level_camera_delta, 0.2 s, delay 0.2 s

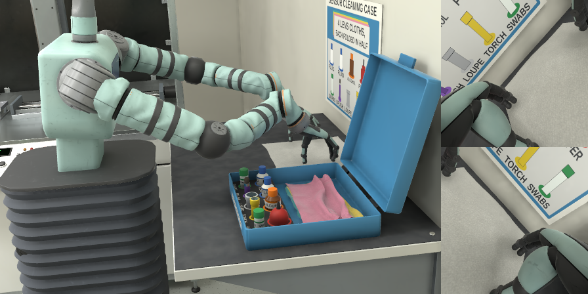R 242 569 1420, 4 100 1, 100 -4 9, 67, tips 13 0 105, 18 80 106, 3 79 106. L 227 567 1605, 4 100 1, -100 4 -9, 67, tips 12 0 104, 18 -79 105, 3 -79 105. Base. Camera 591, -2 34 94, 100 7 0

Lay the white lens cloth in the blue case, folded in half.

R500510500500500500501t500499500i500500500m500500500 L499512501500500500501t500501500i500500500m500499500
